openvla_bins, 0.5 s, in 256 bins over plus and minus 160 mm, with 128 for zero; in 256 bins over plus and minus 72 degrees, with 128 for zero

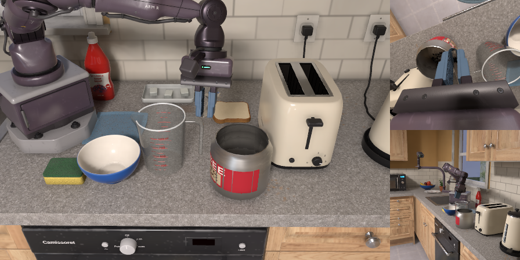R 21 -42 701, -4 95 31, -99 -9 15, 12. Camera 603, -1 -81 -59

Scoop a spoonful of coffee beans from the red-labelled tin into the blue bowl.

191 77 170 119 101 108 1
